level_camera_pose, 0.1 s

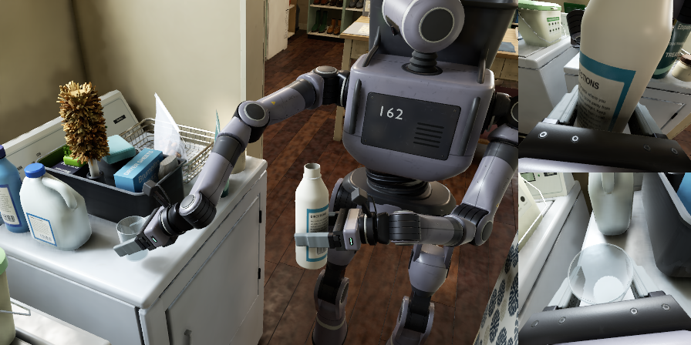R -292 668 787, -82 54 19, 22 -1 98, 67. L 110 614 762, -92 26 28, 31 8 95, 70. Camera 738, 1 52 85, 100 -1 0
R427667447418554519522499598067 L527653440408526528531508595070

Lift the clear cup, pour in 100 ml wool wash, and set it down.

R435664443417554509510499600063 L528650433409533524530516594066
